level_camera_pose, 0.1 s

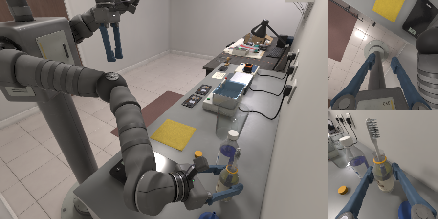R 175 434 283, 88 35 33, 35 0 -94, 48. L -198 195 668, 3 99 -10, -25 -9 -96, 44. Camera 526, -1 56 83, 100 2 0
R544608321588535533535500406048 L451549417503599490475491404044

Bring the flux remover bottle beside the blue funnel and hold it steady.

R534606325575534556560500420039 L462554407509596472509471405044
